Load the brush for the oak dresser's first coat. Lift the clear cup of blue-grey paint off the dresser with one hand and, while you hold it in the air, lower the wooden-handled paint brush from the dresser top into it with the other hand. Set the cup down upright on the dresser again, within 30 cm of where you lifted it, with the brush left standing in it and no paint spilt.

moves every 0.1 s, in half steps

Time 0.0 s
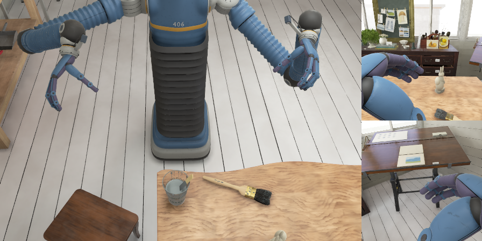C550 R409699446544568441421498438116t515473639i523611642m506611642r489611637e325725565 L592695465439563452460528587116t515527639i523389642m506389642r489389637e642778561

R500496502 L500496502
Li499500500m500502500
Li497500500m499521499r500512501
Li495500500m499554482r499550491
Li493500500m500568458r500573464
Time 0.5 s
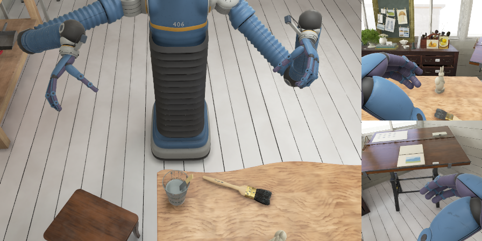C550 R409699446544568442421499438116t515473639i523611642m506611642r489611637e325725565 L592695465439563452460528587111t515527639i520389642m505414639r489406638e642778560

Lm501552443r502563437
Lr502531444
hold
Lm500501494r501500491
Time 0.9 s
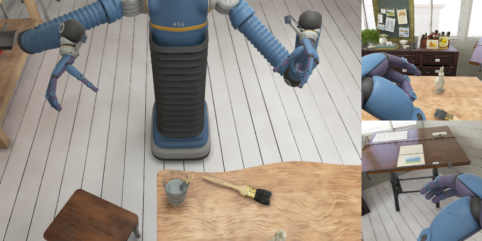C550 R409699446544568442421499438116t515473639i523611642m506611642r489611637e325725565 L592695465439563452460528587085t515527639i515389642m506466583r491469572e642778560

Lt500499500i500501500r500500497
R502498502 L500498502t500496502i500504500
R504500500 L498500500500502498500t500493502i500508500r500500499
R510508495496496498500 L491508491500504494500t500490502i500510500
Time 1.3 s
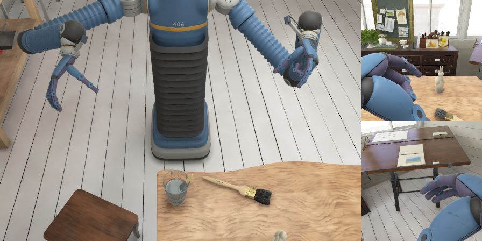C550 R410700446545568441421499438116t515473639i523611642m506611642r489611637e326725565 L592696465440564453461528588077t515523640i515395642m506466581r491469570e642778560

R519518487494494496500 L481516479501506488500t500489501i500510500
R530532478492490493500 L468526466503512482500t500491503i500510500
R542544469491486491500 L459534455506516476500t500488501i500511500
R549554463489484489500 L451542449506518472500t500488501i500511500
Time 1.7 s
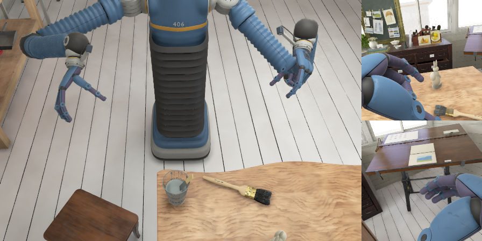C550 R418708440553562442427499432116t515473639i523611642m506611642r489612637e327730564 L585703457446574460474530592055t515508645i515409642m506466581r491469570e641776558

R555560460487482489500 L448544444504518470500t500489499i500511500
R559564458485480487500 L446546442504518470500i500511500
R559564456485480487500 L446546442504520470500t500498500i500511500
R557564456487482487500 L448546444504520470500t500498498i500511500
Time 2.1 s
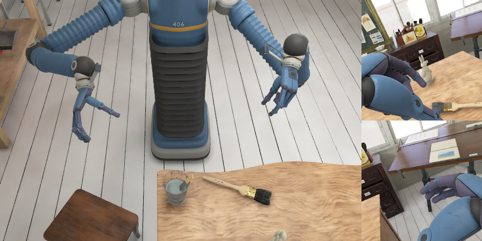C550 R429720432565552444436498423116t515473639i523611642m506611642r489612637e331741561 L575713446457585469492531595045t515503645i515421642m506466581r491469570e637771550

R559564456487482487500 L448546444504520470500t500496498i500505500
R559564456485482487500 L446546442506518468500t500495500i500505500
R561564456485480487500 L446548442506518468500t500493501i500504500
R559562456487480487500 L444548444504520470500t500491501
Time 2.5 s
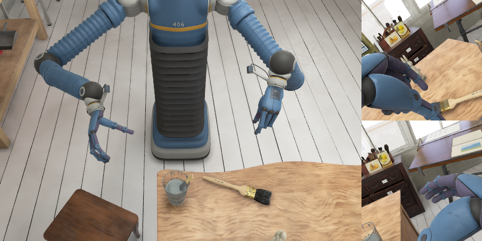C550 R443733422577541450447495415116t515473639i523611642m506611642r489612637e338753557 L565724433474594478512525596035t515497643i515429642m506466581r491469570e629766542

R559564456487482487500 L446548444504520470500t500498500i500501500
R561562456485482487500 L446548444504520470500t499496501i500504499m501500498r500500498
R561562458487484489500 L446548444504518470500t499499500i499500500m501501500r500500501
R559558462489486489500 L444550444504518470500t499495500i500499500r500500501
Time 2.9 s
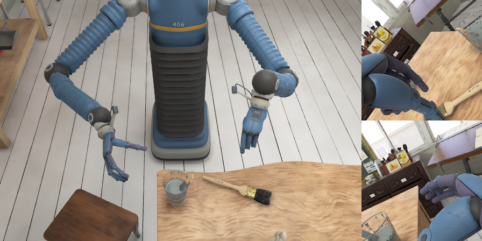C550 R457749411587528459460490409116t515473639i523611642m506611642r489612637e347763551 L552738420495599485533515593029t516493644i515432642m507465580r491469570e620761533

R558556466491488491500 L446548446504520470500t499496500m500501500r500500501
R556552472492490493500 L453552451504518472500t499495500i500499500
R554544478494494496500 L463554457504516474500t499498500i500503499m500501499r500500499
R545534483496496498500 L476558468501512480500t499497500i500505499m500501497r500499497
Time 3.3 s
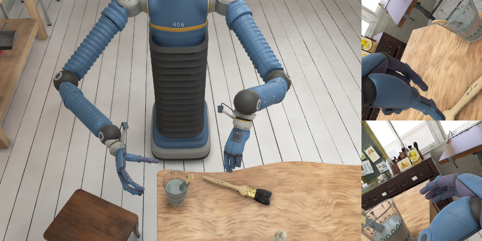C550 R469760405591522464466487407116t515473639i523611642m506611642r489612637e358770546 L544750409514598489547504588027t516490644i515431641m506465580r491469570e608756525

R535526488498498498500 L491562479501510484500t499500500i500499500m500501500r501500500
R522516494498498498500 L505566488501508488500t499495501i500502500m500501499r500500499
R514508499 L511564493501506492500t499498500i500497501m500501501r500501502
R506500500 L512556495500504494500
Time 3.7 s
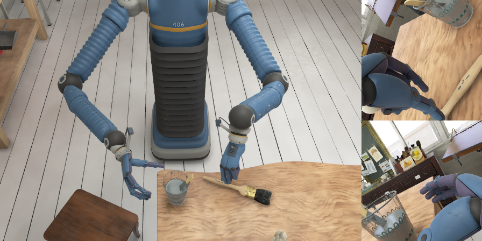C550 R473763404591521465467486406116t515473639i523611642m506611642r489612637e363773544 L544762406521597489551499586024t516488645i515433642m506464580r491469569e606760526

L510542497500504496500r500500501
L506528500
L504514502500500498500
hold
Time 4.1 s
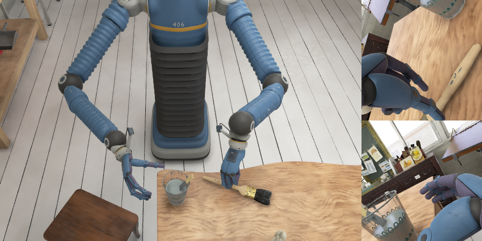C550 R473763404591521465467487407116t515473639i523611642m506611642r489612637e363774544 L546770406523597489553497585026t516488644i515430642m506464580r491469570e607763527

hold
L500496502
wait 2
R502492504 L502494502
L502492502
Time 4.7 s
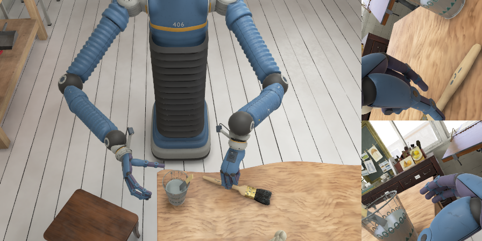C550 R473763404591521465467487407116t515473639i523611642m506611642r489612637e363774544 L546770405523597489553497585026t516488644i515430642m506464580r491469570e607763527

R502494504
hold
hold
R506496500 L500500502t499498500i500501500
R514498497e515496487 L500506502t499497500i500503499m500501500
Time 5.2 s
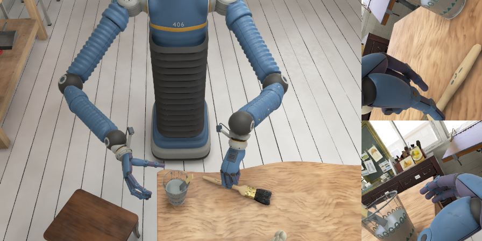C550 R474763404591521465467487407116t515473639i523611642m506611642r489612637e363774544 L546770405523597489553497585026t516488644i515430642m506464580r491469570e607763527

R531502490e529502480 L502516500t499496500i500504499m501501497r500499497
R545506483e546508473 L502524498t499497500i500502500m500501500r500500501
R556510480e556514470 L502528498t499495500i500503501r500500501
R560506478 L502522500t499495500i500503501
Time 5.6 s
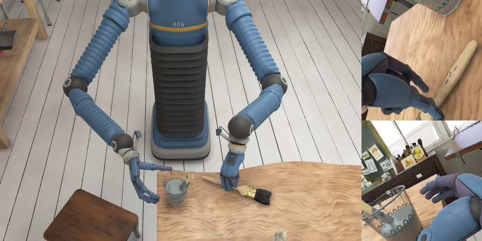C550 R481765401591521465467487406116t515473639i523611642m506611642r489612637e371775539 L546774405523597489553497585022t516486644i515434642m506464579r491468570e607765528

R555504482 L502514502t499495500
R545500485t500502501i500498500m500498500r500498500e559522482 Lt499495501i500504499m501502499r500500499
R533498488t500504502i500495500m500495500r500495500e551520487 L500498502t499499500i500501500m501502501r500501500
R525498492e537510488 Lt499498500r500501500
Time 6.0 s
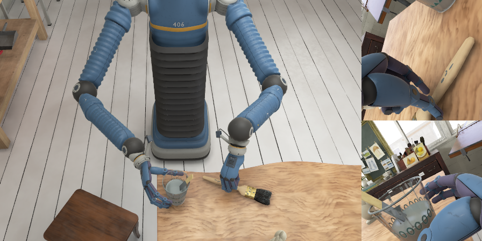C550 R492766396591521465467486406116t515475639i523608642m506609642r490609637e381779536 L546777405523597489553497585015t516481645i515438642m506464579r491469570e607766528

R516496495t500501500i500499500m500499500r500496500e523502490 Lm500501501r500500501
R508496499t500505502i500496501m500498500e515500493
Rt500501500i500499500e508498495 Lr500499500
hold
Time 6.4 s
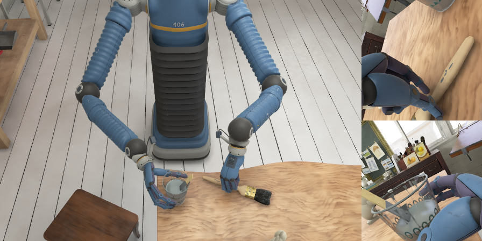C550 R494766395591521465467487407110t515479641i523604643m506606642r490606637e384780535 L546777405523597489553497585016t517482645i515437642m506464580r491469571e607766528

Rt500499500
hold
hold
R502496502
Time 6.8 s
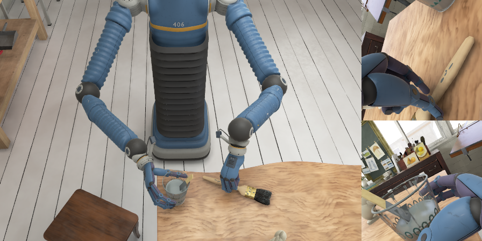C550 R494766395591521465467487407112t515478641i523605642m506605642r490606637e384780535 L546777405523597489553497585016t517482645i515437642m506464580r491468571e607766528

Lt498497500i500504500
L500500502t498496500i500506500
L500502502
L500502502t499496500
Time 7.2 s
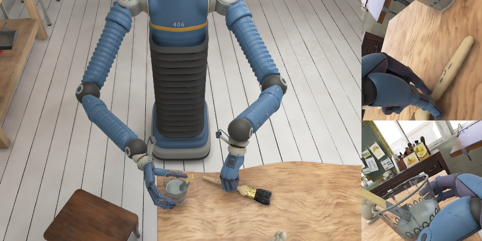C550 R494766395591521465467487407112t515478641i523605642m506605642r490606637e384780535 L546778405523597489553497585013t516481645i515441643m506464580r491468571e607766529

L500502502t499496500
L498506502
L500510502t499496500
L500512502
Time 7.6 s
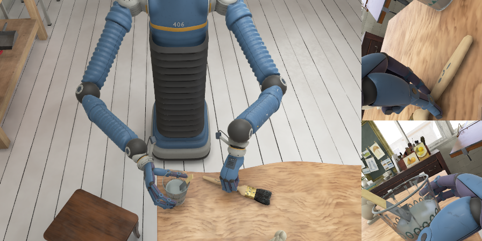C550 R495766395591521465467486407112t515478641i523605642m506605642r490606637e384780535 L546779404523597488553497585011t516479645i515443642m506464580r491468571e607767529

R500498502 L500514502
Li500503500
Li500504501
hold
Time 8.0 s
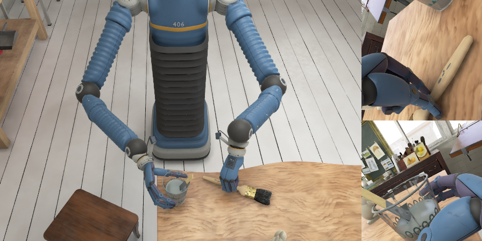C550 R494766395591521465467487407112t515478641i523605642m506605642r490606637e384780535 L546779404523597488553498585010t516480645i515444642m506464580r491468571e606767529

R500496502 Lt499500500i500504501
Li501505500
Li501506500
Lt499500500i501506500
Li500507500
Li500508499
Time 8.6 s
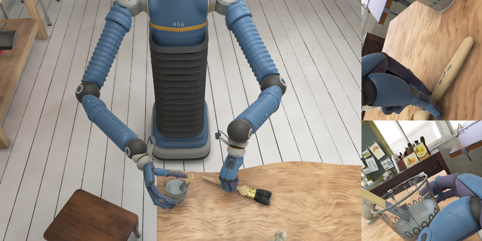C550 R494766395591521465467487407112t515478641i523605642m506605642r490606637e384780535 L545779404523597487553499585010t516481645i514447644m506464580r491468571e606767529

Li501505498
Lt499484500i503517492m500501498r500500498
Lt501468498i506528484m500500496r500500496
Lt502456495i507535479
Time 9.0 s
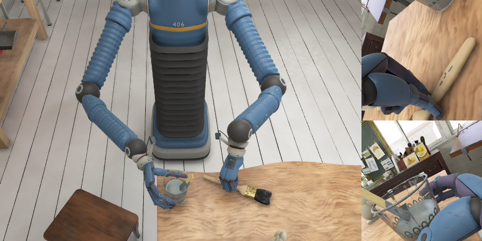C550 R494766395591521465467487407112t515478641i523605642m506605642r490606637e384780535 L545779404523597488553498585007t516480645i515451642m506464579r491468569e606767529

Li507534479m500500496r500500496
Lm500500496r500499496
hold
Lm500500496r500499497
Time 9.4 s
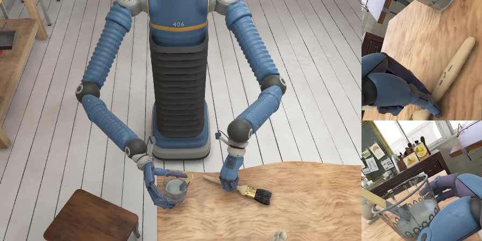C550 R494766395591521465467486407112t515478641i523605642m506605642r490606637e384780535 L546779404523597488553498585006t516478645i515451642m506463577r491468564e606767529

Lr500499497
hold
Lm500500496r500499497
hold
L502510504t501480499i503518491m500500498
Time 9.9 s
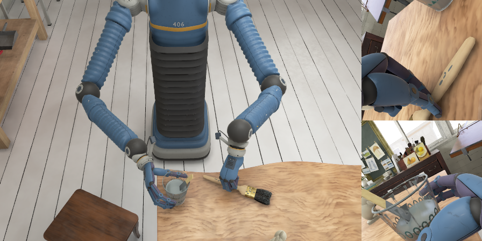C550 R494766395591521465467486407112t515478641i523605642m506605642r490606637e384780535 L546779404523597488553498585006t516478645i515451642m506462573r491466559e606767529

L502504504t500501500i500501500m500500502r500501502
L504496506i500499500
L505492508
L505490510t500499500
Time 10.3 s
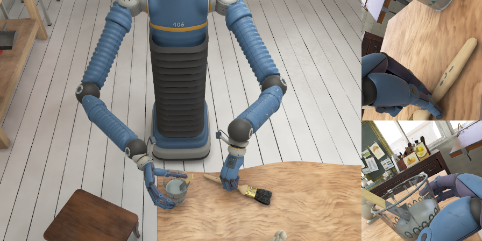C550 R494766395591521465467487407112t515478641i523605642m506605642r490606637e384780535 L546779405523597489553497585010t517480645i515449642m506462575r491467561e607767529

L501490508
L500492506
hold
hold
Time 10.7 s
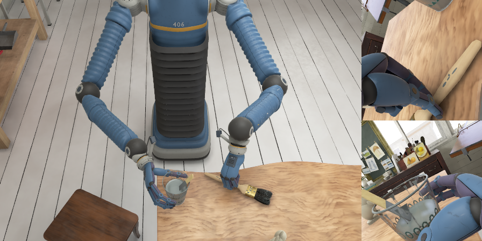C550 R494766395591521465467486407112t515478641i523605642m506605642r490606637e384780535 L547778406523597489553497585009t517480645i515450642m506462575r491467561e608767529

Lt499500501i501500500m499500500
hold
Lt499503501i501497500
L500496502500502500500t498507500i500490500m500501501r500501503
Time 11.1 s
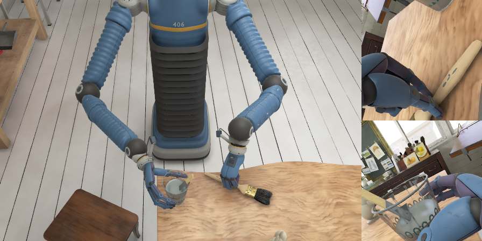C550 R494766395591521465467486407112t515478641i523605642m506605642r490606637e384780535 L546778406523597489553497585011t516481646i516448642m505462575r491467562e607767529

L502496504500504500500t498507499i500485500r500501506
L503494508500508500500t499504499i500489500m500501502r500501507
L503494510500510500500t500500499i500496500
L503496510500510500500t500497499m500501502r500500503
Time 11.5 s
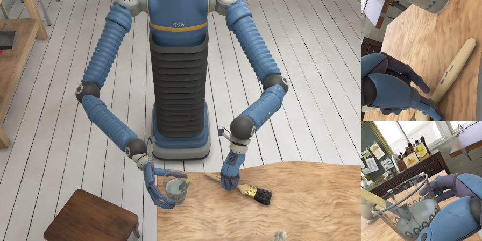C550 R494766395591521465467487407112t515478641i523605642m506605642r490606637e384780535 L547778407523597488557497582022t515487645i516436642m505463576r491468568e609767530

L501496508498508500500t500496500
Li499500500m501501501
L500496502500502500500t500497500m501501501
Lt499497500
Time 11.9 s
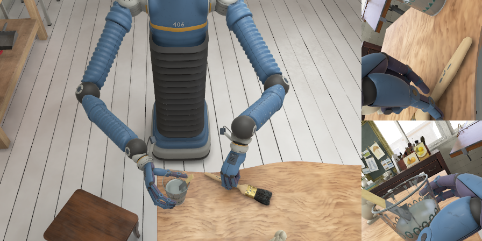C550 R494766395591521465467487407112t515478641i523605642m506605642r490606637e384780535 L547777407522596486560498580019t516483645i515436642m506463577r491468570e610767530

Lt499497500
L500498502i500503500m500502503r500501501
L500500502t499495500i500504500
Li500504500
L500500504i500504500
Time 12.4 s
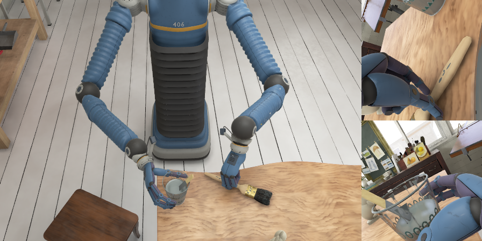C550 R494766395591521465467486407112t515478641i523605642m506605642r490606637e384780535 L547778407522597486560497580015t516482645i515439642m506464578r491469571e610768530

L500500504t499496500i500504500
Lt499496500
Lt499496500
Lt499496500
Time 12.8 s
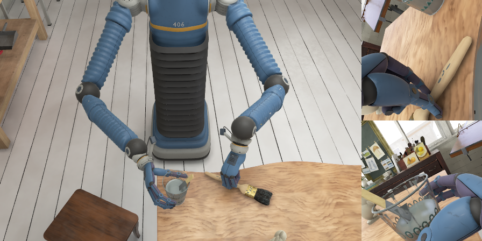C550 R494766395591521465467487407112t515478641i523605642m506605642r490606637e384780535 L547778408522597486560497580010t516479645i515442642m506464578r491469571e610768531

Lt499496500
hold
Lt498500500i500501500
Lt498497500i500504499m501501499r500499497
Lt498498499i499503500m500501502r500499500
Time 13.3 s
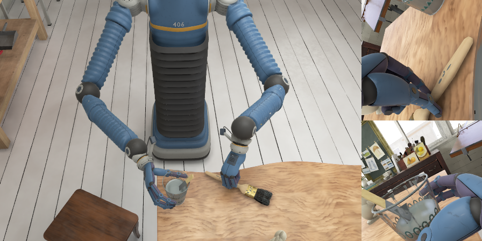C550 R494766395591521465467487407112t515478641i523605642m506605642r490606637e384780535 L547778408522597486560497580008t516477645i515444642m506464578r491468569e610768531

Lt499496499i500505500
Li500504500
Lt498499500i500501499
Lt499496500i501505497m500501499r500500498
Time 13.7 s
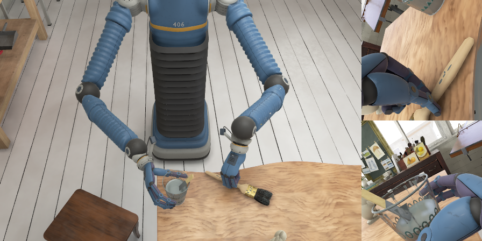C550 R494766395591521465467487407112t515478641i523605642m506605642r490606637e384780535 L547778408522597486560497580006t516476644i515445642m506465579r491468571e610768531

Lt499495500i501506497m501500496r500500496
L500500502
L500506502i500504499m500500496r500500496
L500510502m500500496r500499496
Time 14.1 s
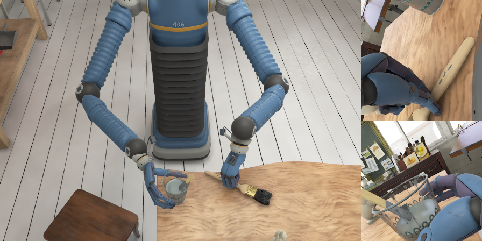C550 R494766395591521465467486407112t515478641i523605642m506605642r490606637e384780535 L547779408522597486560498580005t517475644i515446641m506464577r491468566e610768531

L500514502
Lm501500496r500499497
L500512500
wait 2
Lt500490500i501506498m500500496
Lt500478499i502517493
Lt501463495i504528485r500499499
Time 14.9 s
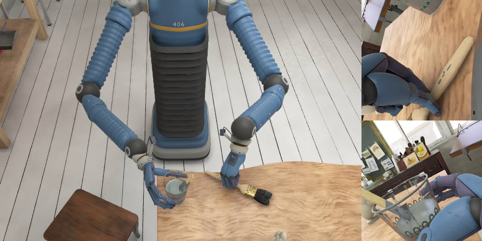C550 R494766395591521465467486407112t515478641i523605642m506605642r490606637e384780535 L547779408522596486560498580005t516476644i515447641m506464575r491467562e610768531

Lt502457494i505532482m501500496r500499498
Lt503457493i506532482r500499497
Lr500499497
Rt500502501i500498500m500498500r500498500 Li505533481m500500496
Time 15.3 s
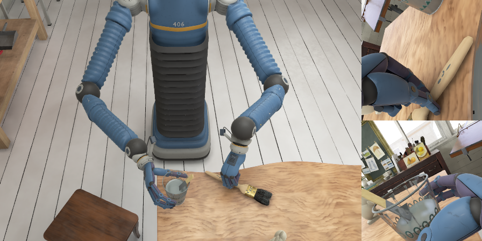C550 R494766395591521465467486407112t515478641i523605642m506605642r490606637e384780535 L547779408522596486560498580003t516473645i515447641m506464574r491466560e610768531

Rt500506501i500495500m500495500r500495500 L500508500502500502500r499499499
Rt500505500m500495500r500495500 L498504502504498504500
Ri500495500m500495500r500495500 L492490501505498510500
Rt500505500i500495500m500495500r500495500 L486476503507496517500e489492491
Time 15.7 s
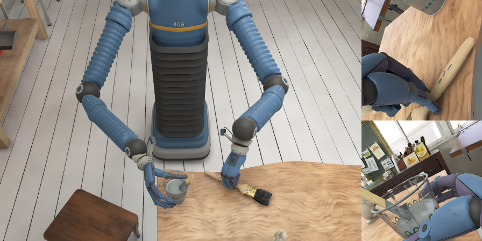C550 R494766395591521465467487407102t515483641i523600642m506600642r490600637e384780535 L546779408519598489559498580003t516472644i515446642m506464573r490465558e609768531

Rt500505503i500495500m500495500r500495500 L482456503510494523500t503460493m501500496
Rt500508500i500495500m500495500r500495500 L480440503512492527500
Rt500506498i500495500m500495500r500495500 L480442501514490531500
Ri500495500m500495500r500495500 L482446497514486533500
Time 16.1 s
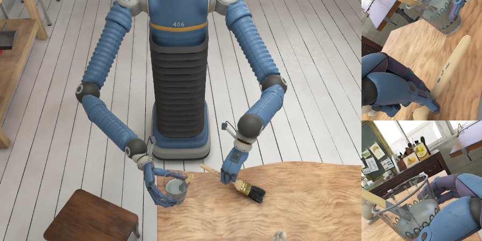C550 R494766395591521465467486407089t515490644i523594642m506594642r490595637e384780535 L542771408503600496556501583002t516472644i516446642m507463572r490465558e606765528

Rt499498501i500499500m500495500r500495500 L484452493512484533500
Rt499499499i500501500m500495500r500495500 L486456493512484533500
Rt500501499m500495500r500495500 L490458493510484533500
Rt500505498m500495500r500495500 L494460494510484531500
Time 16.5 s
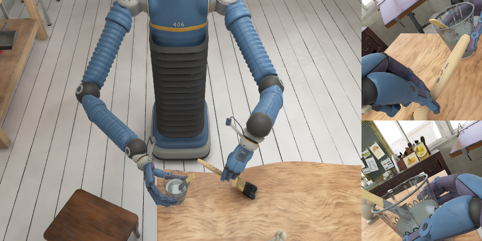C550 R494766395591521465467487407090t514487641i523594642m506590642r490588637e384780535 L537760406475597505543506590002t516472644i515446642m507463572r490465558e602765526

Rt501506504i500496500m500498500r500498500 L496464494508482531500
Rt500511505i500492500m500496499 L498466494506482530500
Rt500516506i499490500m500494499r500498500 L502470496506482530500
Rt500514503i499491500r500498500 L504470496506480530500
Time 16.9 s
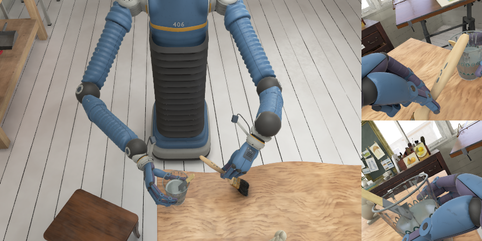C550 R494766395591521465467486407082t514493644i523592642m506589642r490586637e384780535 L536753405453588506530509595002t516472644i515446642m507463572r490465558e600768527

Rt501513502 L506472498504478532500
R500494502m500495499r500498500 L506470500502478530500
R500492502 L504462500500476528500
R500486502 L498448498498474526500
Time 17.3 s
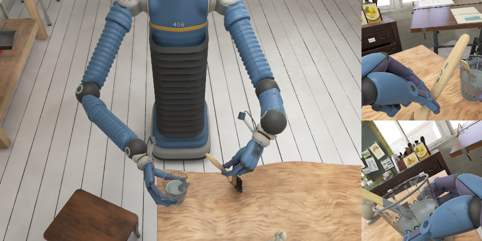C550 R494766395591521465467487407082t514493644i522591642m506589642r490586637e384780535 L536748404436577500514511598002t516472644i515446642m507463572r490465558e600774529

R502478502 L490428495497472520500
R504472502 L484410495495470516500
R510466501 L478396495495468514500
R514460499 L476392492495468514500
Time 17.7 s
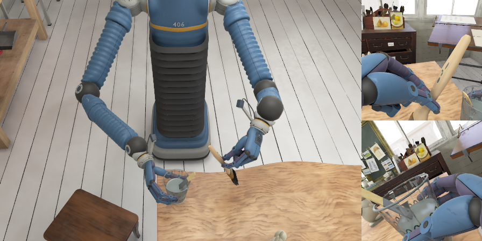C550 R495762395591521465467487407082t514493644i522592642m506589642r490586638e385778533 L534731401428567483490514599002t516472644i515446642m507463572r490465558e598773528

R524456496 L475388490493468514500e472464472
R535456492 L475388490493466512500
R545460489 L474390492495466512500
R549462487 L473392490495466512500
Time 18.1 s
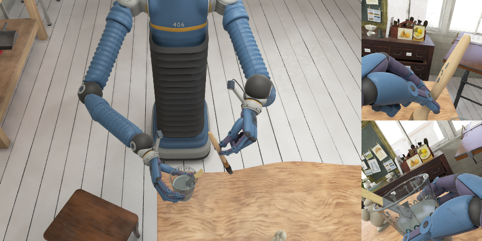C550 R502754392591521465467487406082t514493644i522592642m506589642r490586638e390775529 L528705397428558461463516591002t516472644i515446642m507463572r490465558e591765522

R551466489 L463406483495468510500
R547472489 L453422477495472510500e442454472
R537478492 L444446468495474510500t503462494i505535480m500500496e462448475
R526482496 L440464464495476508500e481442479
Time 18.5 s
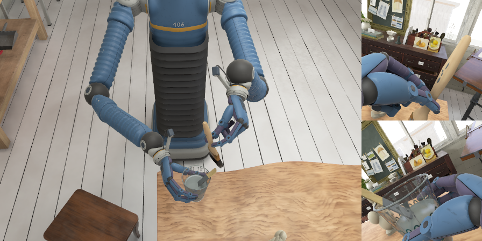C550 R512748390591521465467487406082t514493644i522592642m506589642r490586638e399772525 L519689391434551444443515581002t516472644i515446642m507463571r490465558e581754516

R514490499 L448478468496482506500e487448483
R508490501 L458484475498488504500e477466488
L473490486498492504500e473482490
L484496493
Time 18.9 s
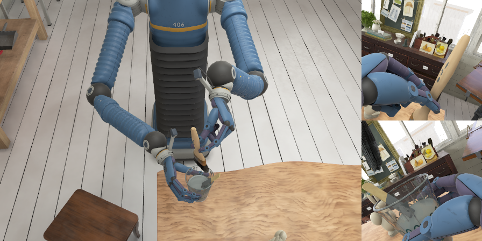C550 R514747389591521465467487406082t514493644i522592642m506589642r490586638e401771524 L510686384439548437434514574002t517471645i515445642m506463570r490465558e578746513

Lm500500496
R502494502
L502496504
hold
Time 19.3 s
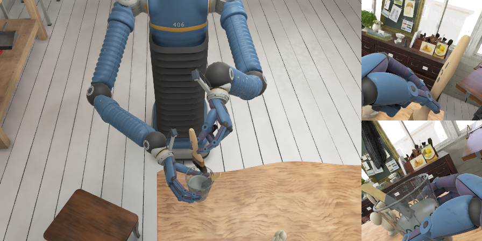C550 R515747389591521465467487407082t514493644i522592642m506589642r490586638e401771524 L509686384439547437434514574002t517471645i515445642m506463568r490465558e577746513

hold
R500496504
hold
R498496504
